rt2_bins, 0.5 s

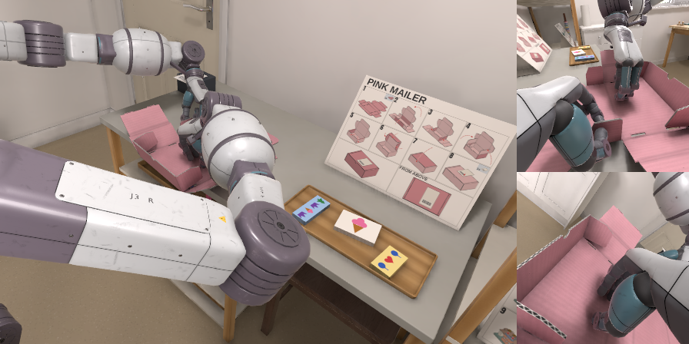R 711 -10 25, 17 1 -99, 8 100 2, 32, tips 22 32 153, 30 84 154, 6 84 154. L 801 123 40, -47 -8 -88, -2 100 -8, 0, tips 24 -46 133, 29 -64 135, 9 -54 86. Base. Camera 135 -665 641, 64 47 -60, 64 -76 9

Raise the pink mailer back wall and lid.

0 127 128 118 128 128 128 187 128 128 128 127 128 128 128 128 128 128 128 128 128 128 128 255 128 128 128 128 128 128 128 127 124 128 128 128
